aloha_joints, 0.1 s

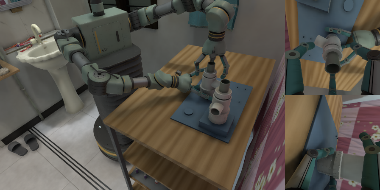R joints 78 1 -101 79 11 -19 116, 571 275 843, 42 86 -30, 60 -1 80, 107, tips 0 -3 143, 72 41 146, -86 50 138. L joints 114 29 -115 65 -100 107 -117, 605 257 952, -2 0 -100, -40 -92 0, 103, tips 0 59 146, 51 -30 147, -52 -30 147. Torso joints 245. Base. Camera 1053 -327 1399, -69 36 -63, 53 84 -10
[1.984, 0.511, -2.011, 1.128, -1.743, 1.868, -2.044, 0.73, 0.000, 0.059, 0.146, 0.051, -0.030, 0.147, -0.052, -0.030, 0.147, 1.354, 0.009, -1.764, 1.378, 0.197, -0.337, 2.016, 0.75, 0.000, -0.003, 0.143, 0.072, 0.041, 0.146, -0.086, 0.050, 0.138, 0.245, 0.000, 0.000, 0.000]

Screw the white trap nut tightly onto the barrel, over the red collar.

[1.984, 0.511, -2.011, 1.128, -1.743, 1.868, -2.044, 0.73, 0.000, 0.060, 0.146, 0.052, -0.031, 0.146, -0.053, -0.030, 0.146, 1.354, 0.009, -1.764, 1.377, 0.197, -0.337, 2.016, 0.76, 0.000, -0.006, 0.144, 0.072, 0.041, 0.146, -0.086, 0.050, 0.138, 0.245, 0.000, 0.000, 0.000]
